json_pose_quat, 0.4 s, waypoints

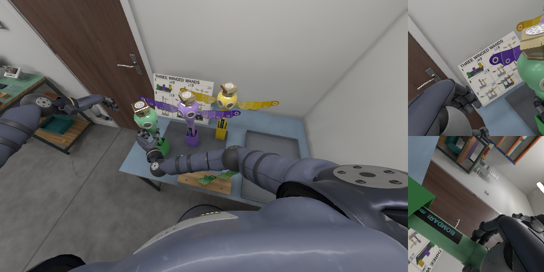R 575 124 248, 92 -39 -2, 39 92 -2, 36, tips 15 18 124, 24 68 125, 5 71 125, -10 43 56, -22 42 51. L 644 267 341, 6 -27 -96, -80 56 -20, 33, tips 15 -23 124, 21 -71 125, 4 -70 125, -12 -71 121, -28 -74 109. Base. Head -16 57. Camera 118 -19 810, 52 -15 -84, -28 -96 0
{"right": {"position": [0.575, 0.124, 0.248], "rotation": [0.686, 0.135, 0.700, -0.146], "gripper": 0.036, "thumb": [0.015, 0.018, 0.124], "index": [0.024, 0.068, 0.125], "middle": [0.005, 0.071, 0.125], "ring": [-0.010, 0.043, 0.056], "little": [-0.022, 0.042, 0.051]}, "left": {"position": [0.644, 0.267, 0.341], "rotation": [0.037, 0.450, -0.882, 0.133], "gripper": 0.033, "thumb": [0.015, -0.023, 0.124], "index": [0.021, -0.071, 0.125], "middle": [0.004, -0.070, 0.125], "ring": [-0.012, -0.071, 0.121], "little": [-0.028, -0.074, 0.109]}, "base": [0.000, 0.000, 0.000], "head": [-0.280, 0.995]}

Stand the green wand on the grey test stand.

{"right": {"position": [0.575, 0.124, 0.250], "gripper": 0.041, "thumb": [0.015, 0.015, 0.125], "index": [0.025, 0.071, 0.125], "middle": [0.005, 0.074, 0.125], "little": [-0.021, 0.041, 0.051]}, "left": {"position": [0.644, 0.266, 0.341], "thumb": [0.015, -0.022, 0.124], "index": [0.021, -0.071, 0.126]}}
